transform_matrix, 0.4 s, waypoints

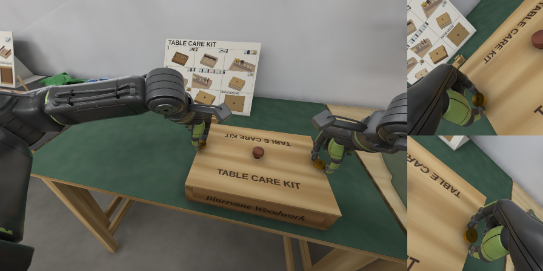R 465 -204 87, -1 0 -100, 100 0 -1, 15, tips 5 25 125, 25 66 126, 6 44 70, -10 41 62, -21 41 56. L 467 110 91, 1 0 -100, -98 21 -1, 11, tips 15 -29 124, 15 -65 125, 7 -45 63, -10 -43 56, -22 -42 51. Base. Camera 105 19 416, 76 18 -63, 22 -97 0
right matrix: 0.003 1.000 -0.006 0.465 1.000 -0.003 -0.003 -0.204 -0.003 -0.006 -1.000 0.087; gripper: 0.015; thumb: 0.005 0.025 0.125; index: 0.025 0.066 0.126; middle: 0.006 0.044 0.070; ring: -0.010 0.041 0.062; little: -0.021 0.041 0.056
left matrix: -0.212 -0.977 0.006 0.467 -0.977 0.212 0.001 0.110 -0.002 -0.006 -1.000 0.091; gripper: 0.011; thumb: 0.015 -0.029 0.124; index: 0.015 -0.065 0.125; middle: 0.007 -0.045 0.063; ring: -0.010 -0.043 0.056; little: -0.022 -0.042 0.051
base: 0.000 0.000 0.000

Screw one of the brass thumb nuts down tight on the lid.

right matrix: 0.001 1.000 -0.005 0.465 1.000 -0.001 -0.003 -0.204 -0.003 -0.005 -1.000 0.087; gripper: 0.000; thumb: 0.009 0.044 0.124; index: 0.024 0.047 0.122
left matrix: -0.212 -0.977 0.006 0.467 -0.977 0.212 0.001 0.110 -0.002 -0.005 -1.000 0.090; gripper: 0.000; thumb: 0.015 -0.040 0.121; index: 0.017 -0.053 0.122; little: -0.021 -0.042 0.051
